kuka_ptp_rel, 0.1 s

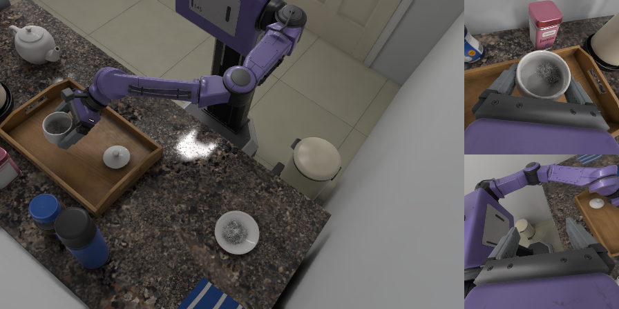R joints 142 80 75 121 130 84 -55, 352 -157 348, 2 84 -54, 98 -11 -14, 94. L joints 85 10 96 62 38 55 22, 739 -49 110, 73 -33 -61, -43 -90 -3, 88. Torso joints 742. Camera 982 572 1029, -47 -20 -86, -59 79 14

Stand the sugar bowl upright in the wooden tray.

R: PTP_REL {A1 0.02, A2 0.07, A3 0.01, A4 0.04, A5 -0.01, A6 0.03, A7 0.00}
L: PTP_REL {A1 -1.43, A2 -0.34, A3 -0.48, A4 -0.78, A5 -1.03, A6 -1.59, A7 1.22}
L: GRIP(77.9)
